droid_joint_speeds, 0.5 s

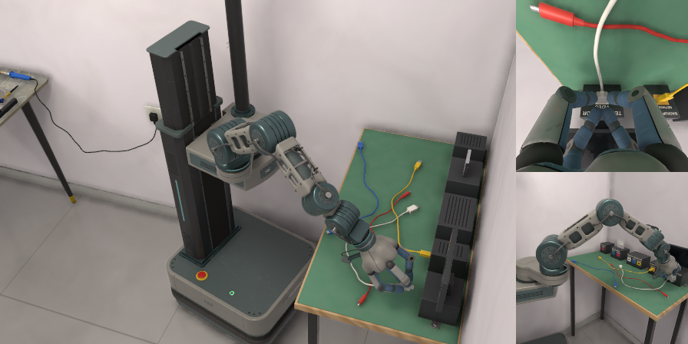R joints 61 -44 45 82 -22 13 -65, 756 -203 75, 65 19 -73, 30 82 48, 16, tips 0 -23 157, 23 0 157, 0 12 152, -11 0 152. Torso joints 521. Camera 1088 -1202 1401, -47 58 -67, 81 59 -6

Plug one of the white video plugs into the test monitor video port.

[-0.13, 0.11, 0.15, -0.20, 0.01, 0.07, 0.03, 1.00, 0.000, 0.000, 0.000, 0.000, 0.000, 0.000, 0.000, 0.000, 0.000, 0.000, 0.000, 0.000, 0.000]
